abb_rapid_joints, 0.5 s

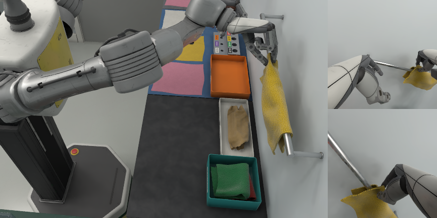R joints 117 37 -104 98 47 -89 90, 765 -58 482, 46 -48 -75, 85 -1 53, 0, tips 17 41 134, 17 60 135, 7 48 68, -11 46 61. L joints 116 76 -112 105 -137 6 -46, 691 148 431, 25 -82 -52, -97 -16 -21, 35, tips 13 -15 134, 16 -86 135, 7 -47 80, -11 -43 71. Torso joints 702. Base. Camera 525 -720 1036, -5 64 -77, 100 7 0
T_ROB_R: MoveAbsJ [117.2,37.2,-103.7,98.1,47.1,-89.0,89.6], vmax, fine, tool0;
T_ROB_R: g_MoveTo 0.0;
T_ROB_R: Set_thumb [17.0,41.0,133.9];
T_ROB_R: Set_index [17.3,60.3,135.5];
T_ROB_R: Set_middle [7.2,48.2,67.6];
T_ROB_R: Set_ring [-11.0,46.1,60.5];
T_ROB_L: MoveAbsJ [115.7,75.9,-112.1,105.2,-137.2,5.9,-46.0], vmax, fine, tool0;
T_ROB_L: g_MoveTo 35.0;
T_ROB_L: Set_thumb [12.8,-15.5,134.1];
T_ROB_L: Set_index [16.4,-86.5,135.3];
T_ROB_L: Set_middle [7.0,-46.8,79.7];
T_ROB_L: Set_ring [-10.8,-43.3,71.0];
Set_torso [701.8];
Set_base [0.0,0.0,0.0];

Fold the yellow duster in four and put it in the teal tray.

T_ROB_R: Set_thumb [18.0,48.0,132.0];
T_ROB_R: Set_index [18.3,51.3,132.5];
T_ROB_R: Set_middle [7.1,48.3,67.6];
T_ROB_R: Set_ring [-11.0,45.7,60.4];
T_ROB_L: g_MoveTo 35.2;
T_ROB_L: Set_thumb [13.2,-15.9,134.1];
T_ROB_L: Set_index [16.4,-86.4,136.0];
T_ROB_L: Set_middle [6.9,-46.8,79.8];
T_ROB_L: Set_ring [-10.8,-43.3,71.1];
Set_base [0.1,-0.1,0.0];
